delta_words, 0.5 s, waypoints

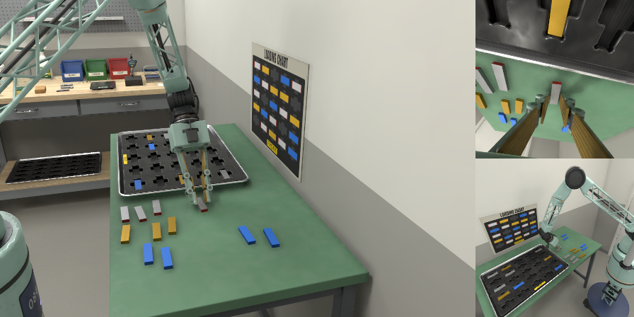R -118 619 1146, 21 82 -54, 93 0 36, 29. Base. Camera 651, 0 39 92, 100 0 0

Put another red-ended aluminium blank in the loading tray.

R right 0 tipaway 0 close 19 B500500500
